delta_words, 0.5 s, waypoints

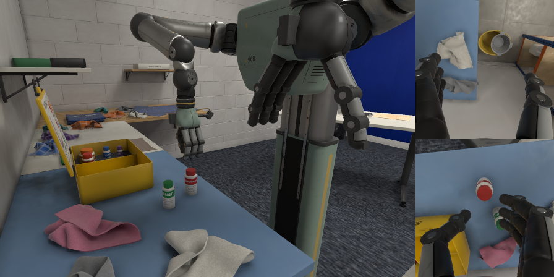R -67 257 735, 1 100 -2, 52 -2 -85, 44, tips 0 -32 145, 23 31 147, 0 30 147, -23 31 146. L 132 70 322, 1 100 0, 52 -1 -85, 126, tips 0 76 145, 23 -74 147, 0 -74 147, -23 -74 147. Base. Camera 412, 0 28 96, 100 -1 0

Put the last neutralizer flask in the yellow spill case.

R right 11 down 54 away 7 tipnear 1 tipright 1 close 1t500500500i500500500m500500500r500500500 L right 0 B500500500
